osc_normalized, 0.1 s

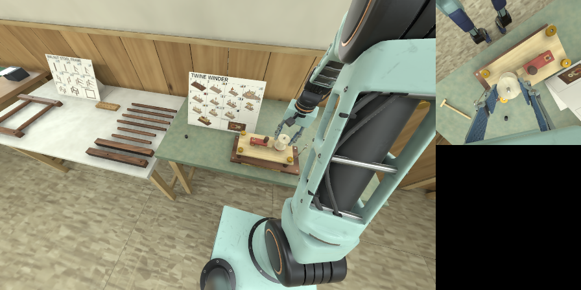R 456 -26 168, 0 0 -100, 26 97 0, 53. Base. Camera -11 155 692, 55 16 -82, 27 -96 0

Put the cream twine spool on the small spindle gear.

[-0.001, 0.000, -0.003, 0.000, 0.000, 0.000, 0.05, 0.000, 0.000, 0.000]
